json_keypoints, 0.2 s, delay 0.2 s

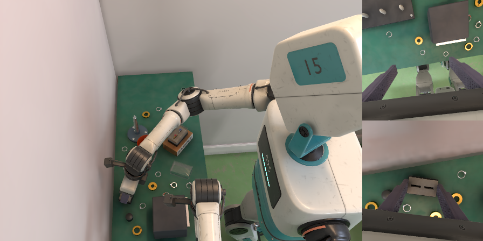R 558 -106 31, 25 -7 -96, -28 -96 0, 69. L 320 100 182, 0 0 -100, 0 -100 0, 128. Base. Camera 391 417 1145, -3 -59 -80, -100 5 0
{"right": {"points": [527.7, -97.4, 146.4, 570.4, -63.5, 30.7, 545.7, -148.5, 30.5]}, "left": {"points": [320.0, 99.5, 301.8, 320.1, 25.5, 181.8, 320.0, 173.5, 181.8]}, "base": [0.0, 0.0, 0.000]}

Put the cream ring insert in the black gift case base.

{"right": {"points": [527.9, -97.2, 146.4, 573.0, -54.8, 30.6, 543.1, -157.1, 30.6]}, "left": {"points": [320.7, 99.3, 301.7, 320.6, 25.3, 181.7, 320.5, 173.3, 181.8]}}
